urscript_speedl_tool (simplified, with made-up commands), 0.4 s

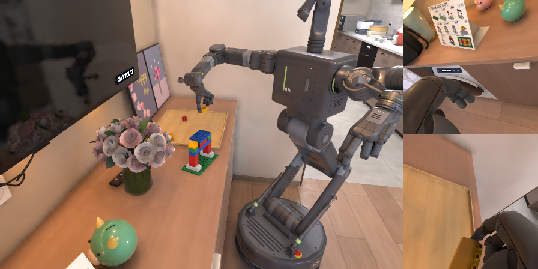R 7 543 1323, 0 100 0, 60 0 80, 38, tips 16 12 124, 16 84 125, 7 45 65, -10 42 58, -22 41 53. L 392 364 548, 0 100 0, 84 0 54, 77, tips 15 0 124, 24 -93 126, 6 -93 125, -10 -40 66, -21 -39 60. Base. Camera 692, 0 47 88, 100 0 0

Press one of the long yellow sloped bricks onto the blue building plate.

right: speedl(in_tool([-0.123, -0.194, -0.072, 0.00, -0.01, -0.08]), a=5)
right: rq_move(194)
right: set_thumb([0.000, 0.007, -0.002])
right: set_index([0.000, -0.007, -0.003])
right: set_middle([0.000, 0.001, -0.005])
right: set_ring([0.001, 0.002, -0.002])
right: set_little([0.001, 0.000, -0.003])
left: speedl(in_tool([-0.001, -0.001, 0.001, 0.00, 0.00, 0.00]), a=5)
left: rq_move(50)
left: set_thumb([0.000, 0.000, 0.000])
left: set_index([0.000, 0.000, 0.000])
left: set_middle([0.000, 0.000, 0.000])
left: set_ring([0.000, 0.000, 0.000])
left: set_little([0.000, 0.000, 0.000])
set_base([0.000, 0.000, 0.000])
